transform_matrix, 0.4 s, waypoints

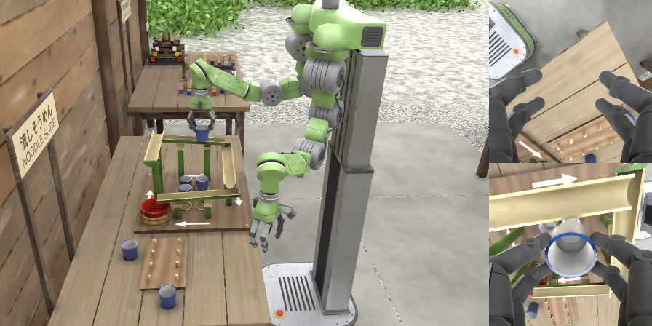R 485 -182 308, 0 -1 -100, -99 12 0, 41, tips 19 -28 147, 18 29 146, -18 29 146, -18 -28 146. L 289 497 226, 0 0 -100, 60 80 0, 62, tips 18 39 146, 18 -39 146, -18 -39 146, -18 39 146. Base. Camera 476 1605 1086, -9 -88 -47, -100 9 3
right matrix: -0.119 -0.993 -0.003 0.485 -0.993 0.119 -0.008 -0.182 0.008 0.002 -1.000 0.308; gripper: 0.041; thumb: 0.019 -0.028 0.147; index: 0.018 0.029 0.146; middle: -0.018 0.029 0.146; ring: -0.018 -0.028 0.146
left matrix: -0.798 0.602 -0.003 0.289 0.602 0.798 0.000 0.497 0.002 -0.002 -1.000 0.226; gripper: 0.062; thumb: 0.018 0.039 0.146; index: 0.018 -0.039 0.146; middle: -0.018 -0.039 0.146; ring: -0.018 0.039 0.146
base: 0.000 0.000 0.000

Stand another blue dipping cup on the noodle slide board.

right matrix: -0.021 -1.000 -0.002 0.488 -1.000 0.021 -0.002 -0.090 0.002 0.002 -1.000 0.173; gripper: 0.026; thumb: 0.019 -0.019 0.144; index: 0.018 0.015 0.143; middle: -0.018 0.016 0.143; ring: -0.018 -0.015 0.143
left matrix: -0.798 0.602 -0.002 0.289 0.602 0.798 -0.001 0.497 0.001 -0.002 -1.000 0.226; thumb: 0.018 0.038 0.146; middle: -0.018 -0.038 0.146; ring: -0.018 0.038 0.146
